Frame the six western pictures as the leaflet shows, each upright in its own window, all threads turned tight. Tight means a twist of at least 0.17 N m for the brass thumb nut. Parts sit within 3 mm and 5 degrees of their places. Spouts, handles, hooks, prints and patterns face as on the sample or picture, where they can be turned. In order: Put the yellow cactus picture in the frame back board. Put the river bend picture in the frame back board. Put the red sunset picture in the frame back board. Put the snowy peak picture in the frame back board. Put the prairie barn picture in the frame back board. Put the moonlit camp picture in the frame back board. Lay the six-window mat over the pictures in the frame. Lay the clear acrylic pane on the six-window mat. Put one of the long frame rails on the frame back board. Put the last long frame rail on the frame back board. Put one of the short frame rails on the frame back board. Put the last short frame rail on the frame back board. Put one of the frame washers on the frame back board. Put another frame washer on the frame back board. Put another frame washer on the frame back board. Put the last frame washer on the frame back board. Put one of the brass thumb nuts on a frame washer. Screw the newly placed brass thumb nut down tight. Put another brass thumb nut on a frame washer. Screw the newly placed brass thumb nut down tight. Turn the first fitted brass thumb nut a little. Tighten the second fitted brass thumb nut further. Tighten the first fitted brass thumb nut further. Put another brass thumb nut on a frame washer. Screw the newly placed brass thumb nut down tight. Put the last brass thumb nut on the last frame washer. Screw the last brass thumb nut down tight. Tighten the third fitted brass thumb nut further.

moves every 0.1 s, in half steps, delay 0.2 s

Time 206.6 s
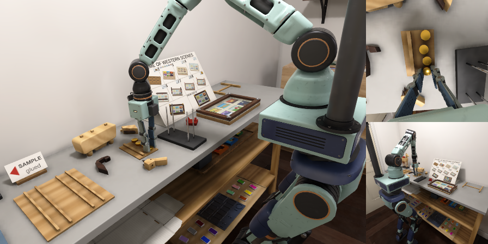C524 R465610451501600500552500585024e524475455

R509462506500490500500
R519454513500480500500
R534450520500464498500
R550450529500450498500
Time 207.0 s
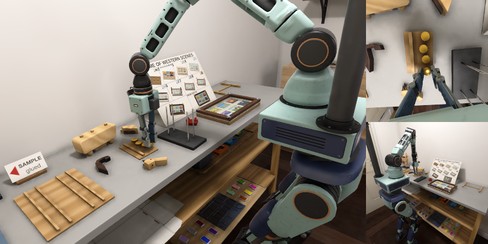C524 R467603452500600500545500589024e528470456

R564448537498438498500
R573444543498430498500
R579442550500424500500
R581444560500418500500e596464533
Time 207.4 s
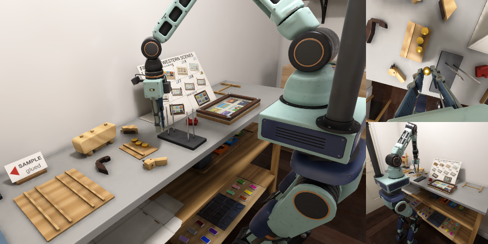C524 R480591460500600500502500600024e543461462

R577458575500416498500e589480542
R571476592500414498500
R557500605500410498500
R546518611500410498500
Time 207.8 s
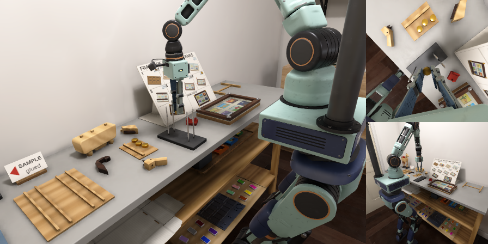C524 R495582473500600500450500586024e559455467

R540530612500412500500
R542536612502410500500
R542538604502416502500
R538538592502424502500e545554556
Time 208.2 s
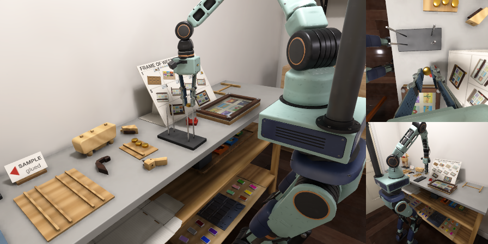C524 R506587500501600499404501528024e574465486

R536536581502434500500e540552549
R529530566502446500500
R522524553502456500500
R518520539502464500500
